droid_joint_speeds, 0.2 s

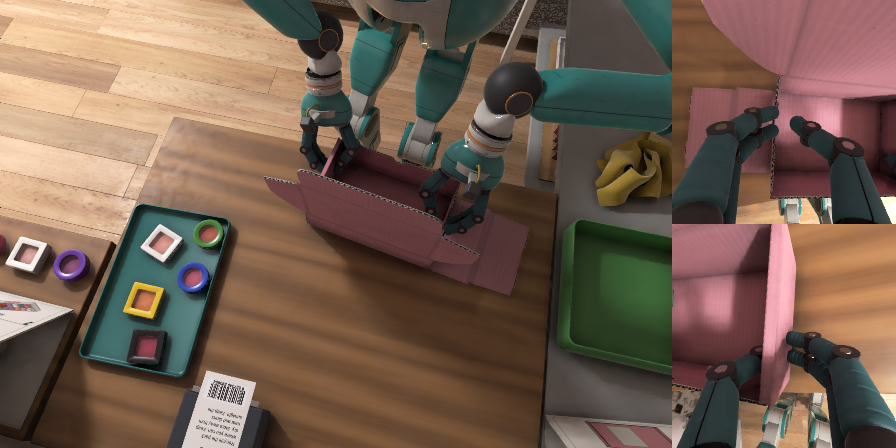R joints 123 32 -123 120 -141 43 45, 430 20 33, 41 28 -87, 19 -96 -22, 4, tips 0 -12 144, 12 9 143, -12 9 143. L joints 54 72 -39 131 -126 82 -16, 465 243 94, 44 -4 -90, 11 -99 10, 11, tips 0 15 145, 12 -14 147, -12 -13 147. Torso joints 442. Base. Camera 822 241 817, -34 -19 -92, -46 89 -1

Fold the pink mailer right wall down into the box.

[0.00, 0.00, 0.00, 0.00, 0.00, 0.00, 0.00, 1.00, 0.000, 0.000, 0.000, 0.000, 0.000, 0.000, 0.000, 0.000, 0.000, 0.01, -0.34, 0.28, 0.01, 0.12, 0.12, 1.08, 0.90, 0.000, 0.000, 0.000, 0.000, 0.000, 0.000, 0.000, 0.000, 0.000, 0.000, 0.000, 0.000, 0.00]
